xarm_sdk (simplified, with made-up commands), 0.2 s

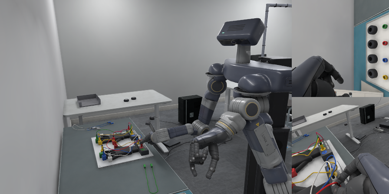R 524 -234 838, 73 -26 -63, -34 -94 0, 0, tips 18 39 124, 17 53 125, 6 44 67, -10 40 59, -21 40 54. L 319 446 1073, 20 61 -77, -95 31 0, 12, tips 15 -28 125, 15 -67 126, 6 -44 74, -10 -40 66, -22 -39 59. Base. Camera 462 994 1451, 2 -97 -25, -100 -1 -4
right.set_servo_cartesian([523.9, -233.5, 838.0, -179.8, -50.8, -20.0])
right.set_gripper_position(0)
right.move_thumb(18.0, 38.5, 124.0)
right.move_index(17.2, 52.5, 125.3)
right.move_middle(6.4, 43.9, 67.2)
right.move_ring(-9.7, 39.8, 59.5)
right.move_little(-21.0, 39.6, 53.7)
left.set_servo_cartesian([319.2, 446.2, 1073.0, -179.8, 39.8, -107.8])
left.set_gripper_position(105)
left.move_thumb(15.0, -28.3, 124.7)
left.move_index(15.4, -66.6, 125.8)
left.move_middle(6.3, -43.6, 74.3)
left.move_ring(-10.1, -40.4, 66.0)
left.move_little(-21.7, -39.0, 59.2)
base.move(0.0, 0.0, 0.0)

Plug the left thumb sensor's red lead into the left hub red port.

right.set_servo_cartesian([522.0, -231.9, 825.0, -179.9, -49.4, -19.9])
right.move_thumb(17.0, 58.8, 115.6)
right.move_index(20.4, 31.1, 115.4)
right.move_middle(6.4, 43.9, 65.2)
right.move_ring(-9.8, 40.4, 57.7)
right.move_little(-20.7, 39.8, 52.4)
left.set_servo_cartesian([320.2, 446.0, 1073.1, -179.9, 39.9, -107.9])
left.set_gripper_position(106)
left.move_thumb(14.9, -28.3, 124.7)
left.move_index(15.3, -66.8, 125.9)
left.move_middle(6.2, -43.3, 74.2)
left.move_ring(-10.2, -40.6, 65.8)
left.move_little(-21.5, -39.0, 59.2)
